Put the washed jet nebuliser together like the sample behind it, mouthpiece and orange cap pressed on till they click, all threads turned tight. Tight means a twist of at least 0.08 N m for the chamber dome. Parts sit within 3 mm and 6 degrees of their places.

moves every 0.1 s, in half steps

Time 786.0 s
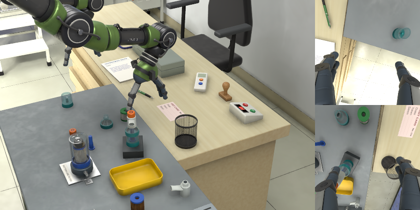C532 R493707590500600500578500562126t500425646i512574647m488574647e443621550 L424707676500600500422500438126t500575645i512426647m488426647e374621636

R496498498t500501500i500499500m500499500 L497498497t500499500i500501500m500501500
R501494503503498497500t500509500i500491500m500491500 L497498501502498494500t500491500i500509500m500509500
R509490510510494491500t500512500i500488500m500488500 L496500505505498487500t500488500i500512500m500512500
R517478522520484478500t500511500i500489500m500489500 L485500511504492469500t500489500i500511500m500511500
R524462538531472465500t500510499i500490499m500490499 L468500515497484449500t500489500i500511500m500511500
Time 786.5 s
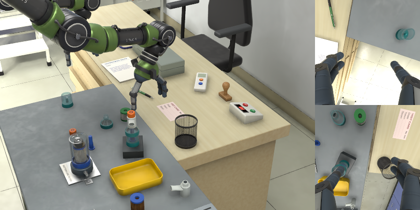C532 R495706592506600506575491566106t500438646i512561647m488561647e441623548 L424708677509600502424508436107t500563646i512439647m488439647e370625634

R519446544539456457500t500511500i500489500m500489500 L451500519486476434500t500489500i500511500m500511500
R505432545541442452500t500511500i500489500m500489500 L439498523473470424500t500489500i500511500m500511500
R481430536534430453500t500512500i500488500m500488500 L438498525463466422500t500489500i500511500m500511500
R460434525525422454500t500511500i500489500m500489500 L441500523456464422500t500489500i500511500m500511500
R440446510515418458500t500511500i500489500m500489500 L445502523455460425500t500489500i500511500m500511500
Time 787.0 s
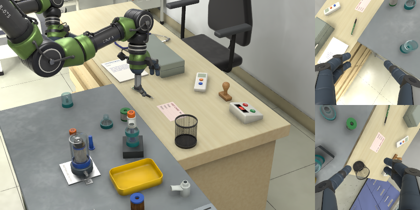C532 R495694600525591535539458582075t500453646i512546647m488546647e424637538 L415708681553584491446525420077t500548646i512454647m488454647e347637631

R422460496507414462500t500511500i500488500m500488500 L447504519455456425500t500495500i500504500m500504500
R408474482496412466500t500512500i500488500m500488500 L448502518456452428500t500481497i500514498m500514498
R397484471489410468500t500512500i500488500m500488500 L445502512456448428500t500494499i500505499m500505499
R392494463482410471500t500512500i500488500m500488500 L445502512461446432500t500482496i500515498m500515498
R389504455474412474500t500513500i500487500m500487500 L445502514465444438500t500508501i500496501m500496501
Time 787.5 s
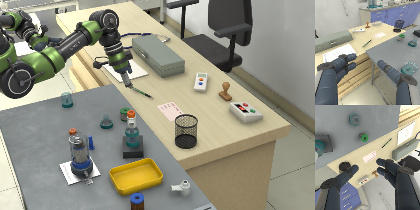C532 R475689597518586547469459586038t500472646i512527647m488527647e405646523 L404708685591541496491512401042t500529644i512469645m488469645e335639633

R389516444466412478500t500506499i500495499m500495499 L452502513471450449500
R388530435460414482500t500518494i500486496m500486496 L461502512481460462500i500492501m500492501
R396546426455418488500t500505499i500496499m500496499 L474500507488474476500
R406562419449422492500t500515495i500488497m500488497 Lt500501500
R420574416448428496500t500495503i500503502m500503502
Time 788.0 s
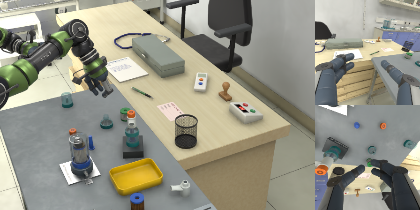C532 R454697584505596527422487562008t500488642i512514644m488514644e391648508 L398708688597521514514500401061t500540645i512462647m488462647e330640633

R432582416446436500500
R449574428454448503500t500491503
R467558443464464503500
R480538464478478502500
hold
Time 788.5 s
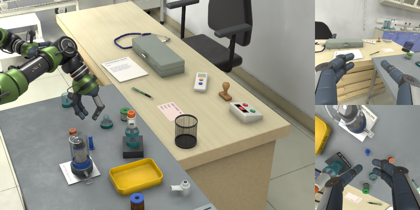C532 R446709571500600501407500537022t500480645i512519647m488519647e388648502 L398708688597521514515500401061t500540645i512462647m488462647e330640633

hold
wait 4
R500498496 L499496497
L498496495
hold
hold
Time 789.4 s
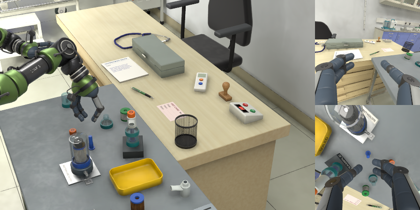C532 R445710571500600500407500537022t500480645i512519647m488519647e387648501 L398708687597521514514500401061t500540645i512462647m488462647e329640632

hold
hold
R499504497 L501504498e500506500
R499518497e501520503 L501516498e500520500
R499534497e501536503 L501534498e501536498
R499546497e501546503 L499544497e501546498
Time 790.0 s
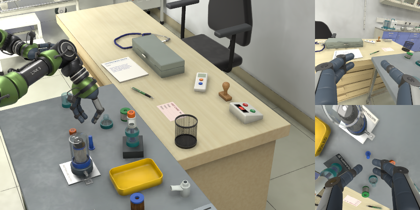C532 R445712570500600500407500537022t500480645i512519647m488519647e387650501 L398710687597521514514500401061t500540645i512462647m488462647e329643632

R498544499e501546503 L498542499e501546498
L498528499e501532498
Le500516500
R499504497
hold
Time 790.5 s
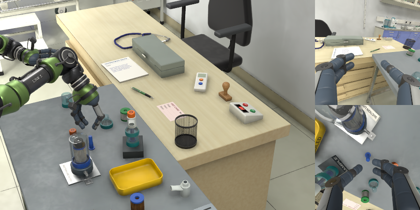C532 R445718571500600500407500537022t500480645i512519647m488519647e387656501 L398716688597521514514500401061t500540645i512462647m488462647e329649632

hold
hold
hold
R501506498
R501516498
R503530497
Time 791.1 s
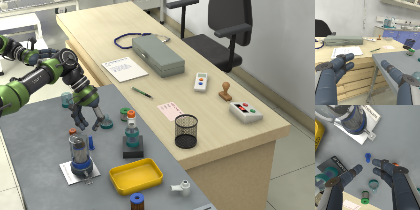C532 R445720570500600500407500537022t500480645i512519647m488519647e387656501 L398716687597521514514500401061t500540645i512462647m488462647e329649632

R503542497
R502548496
R501548498
R501540498
R501530498
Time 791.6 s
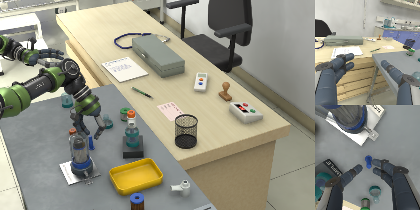C532 R446729570500600500407500537022t500480645i512519647m488519647e388656503 L398716687597521514514500401061t500540645i512462647m488462647e329649632

hold
R499508497
hold
Rt500504500i500496500m500496500
Rt500505500i500495500m500495500
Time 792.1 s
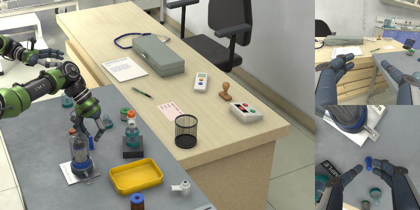C532 R446730570500600500407500537021t500480645i512519647m488519647e388656503 L398716687597521514514500401061t500540645i512462647m488462647e329649632

Ri500495500m500495500
Rt500505500i500495500m500495500
Rt500505500i500495500m500495500
Rt500502499i500498499m500498499
Rt500505498i500496498m500496498
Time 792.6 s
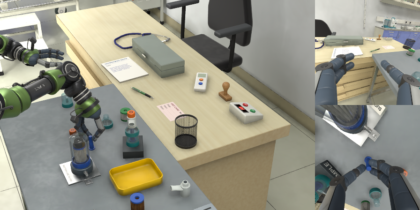C532 R446730570500600500407500537007t500488645i512511646m488511646e388656503 L398716687597521514514500401061t500540645i512462647m488462647e329649632

Rt500501500i500499500m500499500
Rt500504499i500497499m500497499
Rt500505499i500495499m500495499
Rt500505498
hold
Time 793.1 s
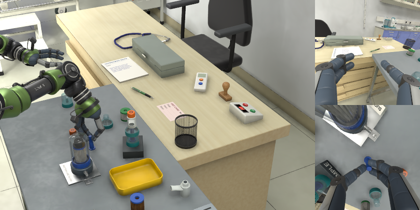C532 R446730570500600500407500537003t500490645i512510646m488510646e388656503 L398716687597521514514500401061t500540645i512462647m488462647e329649632

Rt500505498
hold
hold
R501484498
R499468502
R488448523501496503500
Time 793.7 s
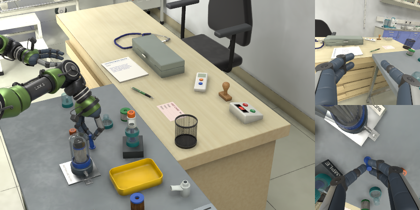C532 R446728570500600500407500537003t500490645i512510646m488510646e388656503 L398716687597521514514500401061t500540645i512462647m488462647e329649632

R476436549501490503500
R460436583501484503500
R448444606501480503500
R441454623500474504500
R438460630500472504500
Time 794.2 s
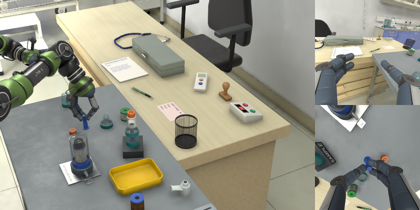C532 R438717586499600500404499527003t500490645i512510646m488510646e392656510 L398716687597521514514500401061t500540645i512462647m488462647e329649632

R437464634500468504500
R435466633502468505500
R435468633502466505500
R436468632502468505500
R435470633502468505500
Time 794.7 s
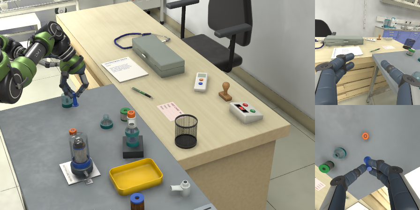C532 R426711614496600500400496505003t500490645i512510646m488510646e395654529 L398716688597521514514500401061t500540645i512462647m488462647e329649632

R438474632503470503500
R439482629503474503500
R444492617503478503500
R458506589501484503500
R471516555
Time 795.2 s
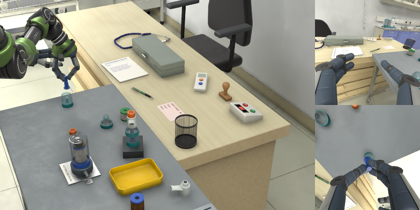C532 R415708637494600500401494488003t500490645i512510646m488510646e394647550 L398716688597521514515500401061t500540645i512462647m488462647e329649632

R488516525502496501500
R495510507
hold
hold
hold
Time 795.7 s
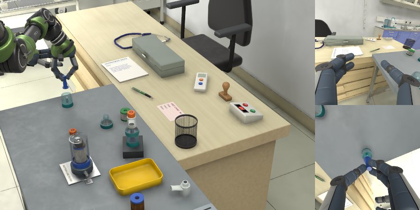C532 R413710642493600500401493485003t500490645i512510646m488510646e394645553 L398716687597521514514500401061t500540645i512462647m488462647e329649631

hold
R499508497
R499516497
R500530496
R498538495
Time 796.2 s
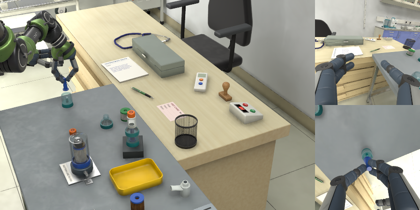C532 R412714642493600500401493485003t500490645i512510646m488510646e394645554 L398716688597521514514500401061t500540645i512462647m488462647e329649632

R498544495
R499542497
R499538497
R499534497502500501500
R500530496
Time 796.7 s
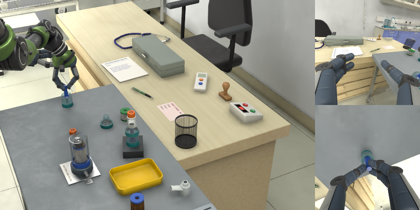C532 R412721642493600500401493485003t500490645i512510646m488510646e394644555 L398716688597521514514500401061t500540645i512462647m488462647e329649632

R500526496
R500522496
R501518498t500503499
R501512498t500501500i500499500m500499500
Rt500499500i500501500m500501500
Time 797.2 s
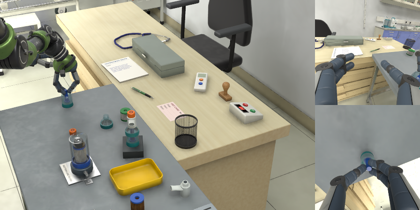C532 R412726642493600500401493485003t500489645i512510646m488510646e394644556 L398716687597521514514500401061t500540645i512462647m488462647e329649632

Rt500498500i500502500m500502500
Rt500497500i500504500m500504500
Rt500497500i500504500m500504500
hold
Rt500498500i500502500m500502500
Rt500498500i500502500
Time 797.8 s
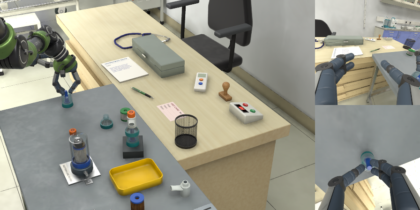C532 R412726642493600501401493485013t500485645i512515646m488515646e394643556 L398716688597521514514500401061t500540645i512462647m488462647e329649632

Rm500501500
Rt500498500
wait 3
R499486497
R500474494
R512454486
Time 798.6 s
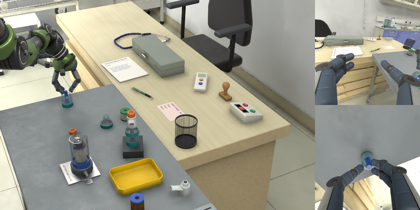C532 R412724642493600501401493485016t500483645i512516646m488516647e394644556 L398716688597521514514500401061t500540645i512462647m488462647e329649632

R528442473500502500500t500495500i500505500m500505500
R554448451499504502500t500493500i500508500m500508500
R575462431499508502500
R592478417497510501500
R599486411497512501500
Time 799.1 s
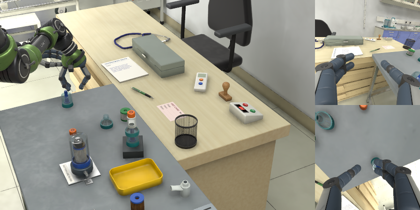C532 R425716631492600500401492489030t500476645i512523646m488523647e397649545 L398716687597521514514500401061t500540645i512462647m488462647e329649632

R601492410497512501500
R601494410499514502500
R601498410500514500500
R600502409498512499500
R594512413498510499500
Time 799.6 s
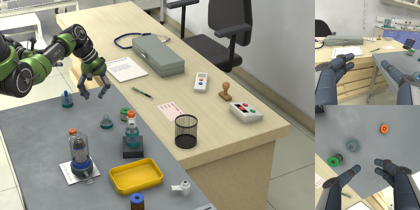C532 R445715613491600500400491498030t500476645i512524646m488523647e401653533 L398716688597521514514500401061t500540645i512462647m488462647e329649632

R583520424498508499500
R559526446500506500500
R535530467
R515522484
R505512493
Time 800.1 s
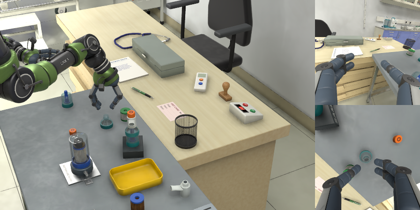C532 R455720605491600500400491502030t500476645i512524646m488523647e402654529 L398716688597521514514500401061t500540645i512462647m488462647e329649632

hold
hold
hold
R501506498
R501514498
R501528498
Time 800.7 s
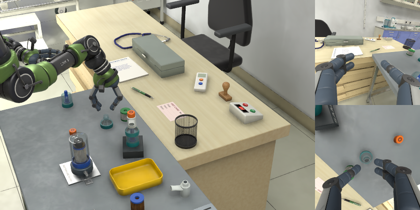C532 R455722605491600500400491502030t500476645i512524646m488523647e402654529 L398716687597521514514500401061t500540645i512462647m488462647e329649632

R501540498
R501546498
R501544498
R499536497
R499528497
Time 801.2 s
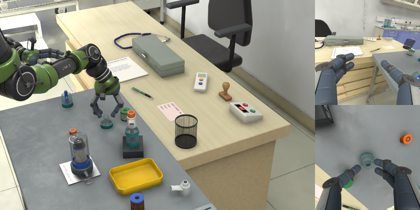C532 R455730605491600500400491502030t500476645i512524646m488523647e403653531 L398716688597521514514500401061t500540645i512462647m488462647e329649632

R499516497
hold
hold
Rt500503500i500496500m500496500
Rt500504500i500495500m500495500
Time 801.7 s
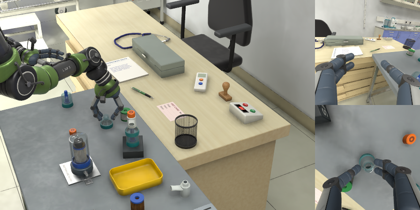C532 R455732605491600500400491502029t500476645i512523646m488523647e403653531 L398716687597521514514500401061t500540645i512462647m488462647e329649632

Rm500495500
Rt500504500i500495500m500495500
Rt500504500i500495500m500495500
Rt500504500i500495500m500495500
Rt500504500i500495500m500495500
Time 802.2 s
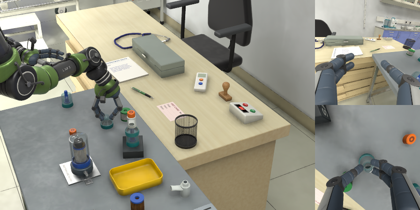C532 R455732605491600500400491502015t500483645i512515647m488515647e403653531 L398716688597521514514500401061t500540645i512462647m488462647e329649632

Rt500499500i500495500m500499500
Rt500503499i500497499m500497499
Rt500513495i500491496m500490496
Rt500518492i500488494m500487494
hold
Ri500488495m500487495
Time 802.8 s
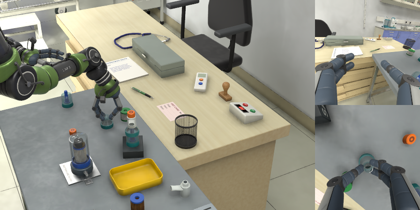C532 R455732605491600500400491502011t500485644i512513646m488513646e403653531 L398716688597521514514500401061t500540645i512462647m488462647e329649632

Rt500515494i500487495
hold
Rt500516494i500486495m500486495
Rt500516493i500486494
Rt500517493m500486494
Rt500517492i500485494m500485494
R499492497t500518492 L500498489
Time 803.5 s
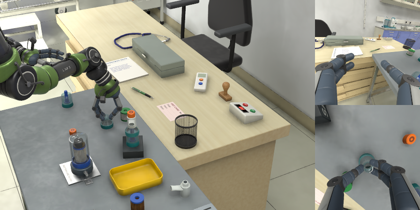C532 R455732605491600500400491502011t500485644i512513646m488513646e403653531 L398716687597521514514500401061t500540645i512462647m488462647e329649632

R499482497i500484493m500484493 L500498478
R492462503500496500500t500519491 L497498454
R479442515500488500500 L496496425
R459432533500474500500 L493498396
R433434553500458500500t500520491i500483493m500483493 L490496375500498500500
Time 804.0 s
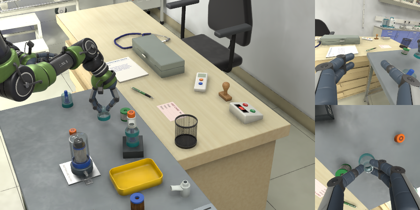C532 R453725607491600500400491496011t500485644i512513646m488513646e402653530 L397716678597521514515500401061t500540645i512462647m488462647e327653619

R414442569500444500500i500482492m500483492 L490504364
R403448579500434500500t500521490m500482492 L489514362
R399454584500428500500 L491532367
R398458586500424500500 L492552376
R398460586502422501500 L499570390
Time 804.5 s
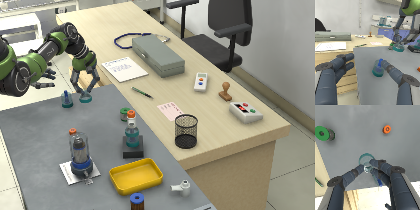C532 R432713624493600495414491449011t500485644i512513646m488513646e399653534 L396721650597521515516500401061t500540645i512462647m488462647e322656594

R396464587501424503500 L509584409
R399472584501432503500 L517578436
R403480579502442501500 L523562464
R422494565502454501500 L519540484
R447510541502470501500 L513520494
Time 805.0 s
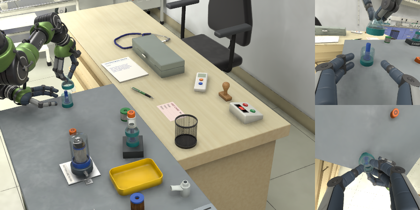C532 R414709640495600493443491418011t500485644i512513646m488513646e396650543 L399735640597521515515500401061t500540645i512462647m488462647e323656596

R472516521501482503500
hold
R496506498
hold
R499500497
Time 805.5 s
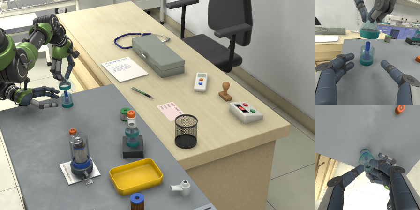C532 R412712642495600492448491415011t500485644i512513646m488513646e396649546 L400735639597521515515500401061t500540645i512462647m488462647e324656598

hold
hold
hold
L505500498
L513502499
L525506502
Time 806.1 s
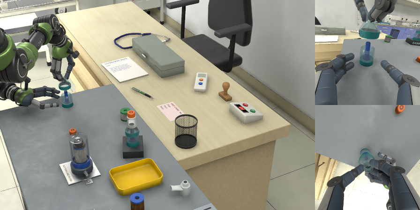C532 R411712642495600493448491415011t500485644i512513646m488513646e396649546 L400735640597521515515500401061t500540645i512462647m488462647e324656598

L535508505
L541510506
L541508506
L533506503
L525504502
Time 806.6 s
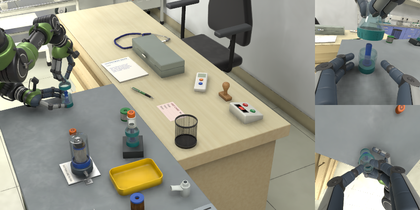C532 R411712642495600492448491415011t500485644i512513646m488513646e396649546 L408737641597521515515500401061t500540645i512462647m488462647e328656605

L515502500
hold
hold
Lt500496500i500504500m500504500
Lt500495500i500505500m500505500
Lt500495500i500505500m500505500
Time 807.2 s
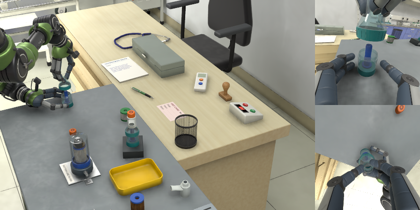C532 R411712642495600492448491415011t500485644i512513646m488513646e396649545 L410738641597521515515500401058t500538645i512463647m488463647e329656607

Lt500495500i500505500m500505500
Ri500481491 Lt500495500i500505500m500505500
Lt500495500i500505500m500505500
Lt500495500i500505500m500505500
Lt500495500i500505500m500505500
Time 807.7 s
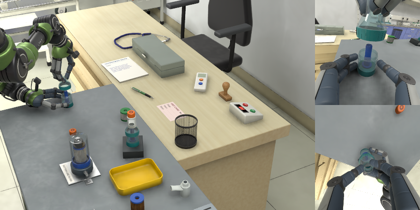C532 R411712642495600492448491415010t500485644i512513646m488513646e396649546 L410738641597521515515500401042t500530646i512471647m488471647e329656607

Lt500495500i500505500m500505500
Lt500496499i500503499m500503499
Lt500488497i500509498m500509498
Lt500480493i500515495m500515495
Lt500478492i500517495m500517495
Li500518495m500518495
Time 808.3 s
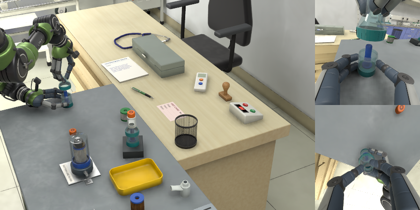C532 R411712642495600492448491415010t500485644i512513646m488513646e396649546 L410738641597521515515500401037t500527645i512473646m488473646e329656606

hold
hold
R501506498
R500516500
R500528500
R500534500498500499500
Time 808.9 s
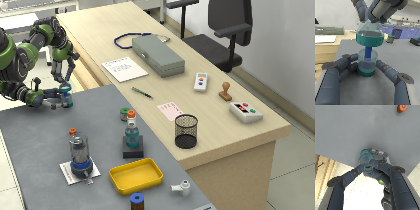C532 R412715642495600492448491415010t500485644i512513646m488513646e396649546 L410738641597521515515500401036t500526645i512473646m488473646e329656606

R500536500
R500532500
R501526498
R501518498501504498500
R501510498503520499500
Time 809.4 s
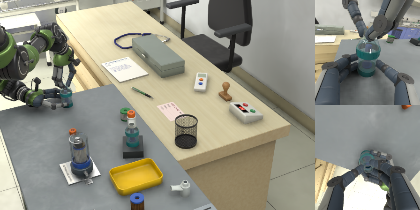C532 R412721643495600491447490416010t500485644i512513646m488513646e396648548 L410738641597521515515500401036t500526645i512473647m488473646e329656606

R501506498503542499500
R502502496500574500500t500520491
R502502496500600500500
R504502495500618500500
R504502495501628498500
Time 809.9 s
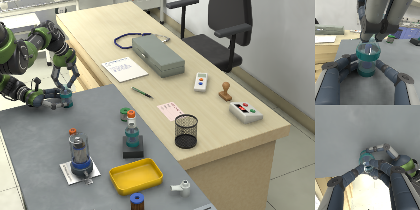C532 R412721642491599496410490458010t500485644i512513646m488513646e395646552 L410738641597521515515500401036t500526644i512472647m488473647e329655607

R502502494501630498500
R502502494501632498500
R502502494500632500500
R500502494498632499500
R500502494498632499500 Lt500481494i500520494m500519494
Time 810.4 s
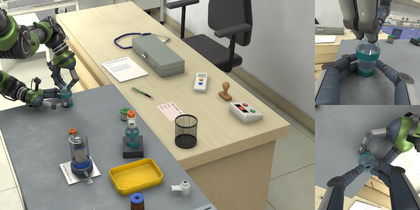C532 R412721642491599505411490544010t500485644i512513646m488512646e395639563 L410738641597521515515500401036t500526644i512472647m488472647e329655607

R500502494498630499500
R500502496500630500500
R498502495500632500500
R498502495499632502500
R498502495499632502500
